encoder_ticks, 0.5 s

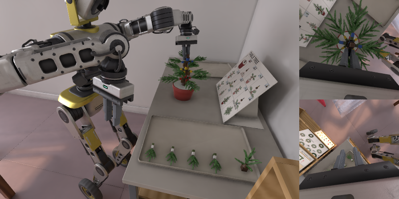R joints 107 54 -91 111 100 -107 -26, 396 -252 1051, -2 -16 -99, -99 12 0, 25. L joints 110 -16 95 115 -97 -97 38, 356 398 1025, 22 -22 -95, -72 -70 0, 8. Torso joints 402. Base. Camera 689 -515 1376, -44 70 -56, 84 54 1
3260,2659,1016,3313,3183,835,1754,25,3303,1861,3134,3356,946,948,2475,8,402,0,0,2048

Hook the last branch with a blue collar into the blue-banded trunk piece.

3260,2659,1016,3313,3182,835,1754,25,3296,1863,3140,3359,954,953,2471,0,403,0,0,2048
